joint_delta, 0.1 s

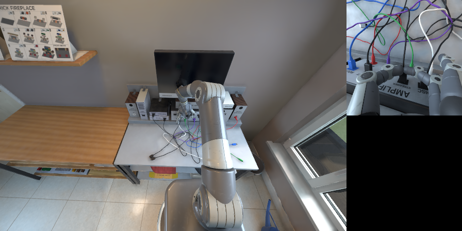R joints 4 56 15 75 -48 69 -85, 703 -3 137, -6 -22 -97, 2 97 -22, 0, tips 0 -13 159, 30 95 177, 0 8 162, -30 94 177. Torso joints 812. Base. Camera 12 153 921, 68 -3 -73, -4 -100 0

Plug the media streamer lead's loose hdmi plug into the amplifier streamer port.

R496515499465497516482500t500508495i500500500m500488492r500501499 B500500500
